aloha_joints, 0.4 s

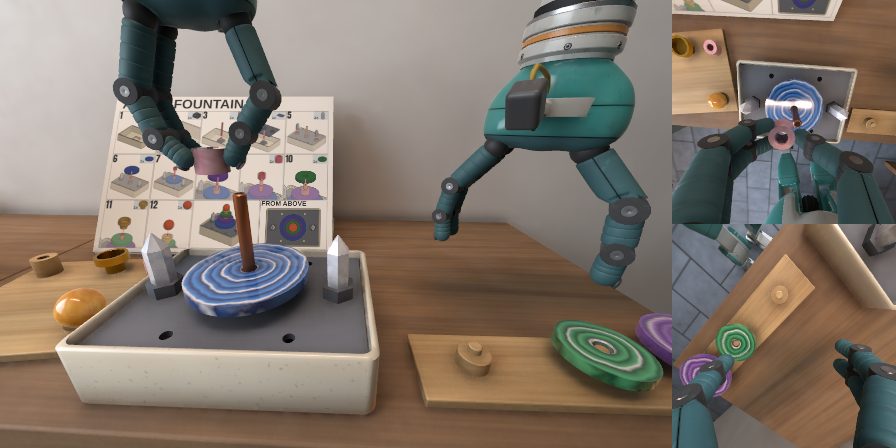R joints 94 78 -71 128 93 -83 35, 392 -215 107, 1 1 -100, 81 59 1, 111, tips 0 -65 145, 12 63 147, -12 63 147. L joints 106 47 -62 107 -83 101 -15, 431 55 193, 0 2 -100, -17 -99 -2, 19, tips 0 18 144, 12 -18 146, -12 -18 146. Torso joints 434. Base. Head -9 21. Camera 196 -14 210, 93 -14 -35, -15 -99 0
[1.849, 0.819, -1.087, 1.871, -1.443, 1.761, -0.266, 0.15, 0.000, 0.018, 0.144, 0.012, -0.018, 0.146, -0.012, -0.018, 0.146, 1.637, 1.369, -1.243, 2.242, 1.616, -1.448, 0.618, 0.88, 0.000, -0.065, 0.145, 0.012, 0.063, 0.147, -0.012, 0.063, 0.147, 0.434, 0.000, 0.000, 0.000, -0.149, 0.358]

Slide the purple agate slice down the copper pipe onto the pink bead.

[1.904, 0.782, -1.164, 1.848, -1.429, 1.700, -0.265, 0.04, 0.000, 0.008, 0.141, 0.012, -0.009, 0.143, -0.012, -0.009, 0.143, 1.497, 1.697, -1.250, 2.367, 1.611, -1.311, 0.488, 0.88, 0.000, -0.065, 0.145, 0.012, 0.064, 0.147, -0.012, 0.063, 0.146, 0.433, 0.000, 0.000, 0.000, -0.149, 0.358]
